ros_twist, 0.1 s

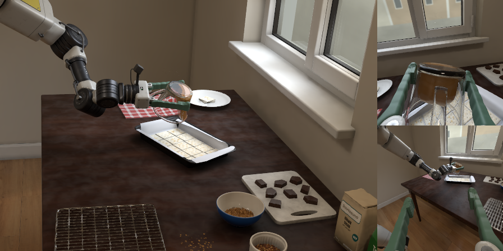R 422 -82 292, 7 98 -17, 99 -5 11, 124. L 677 622 185, 74 67 -3, 63 -72 -28, 105. Camera 1495 -806 794, -44 80 -40, 86 51 6

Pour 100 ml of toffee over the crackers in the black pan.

right_twist: {linear: {x: 0.000, y: 0.001, z: 0.000}, angular: {x: 0.00, y: 0.00, z: 0.00}}
right_gripper: {position: 0.124}
left_twist: {linear: {x: -0.005, y: 0.006, z: -0.008}, angular: {x: -1.02, y: -0.97, z: 0.01}}
left_gripper: {position: 0.096}
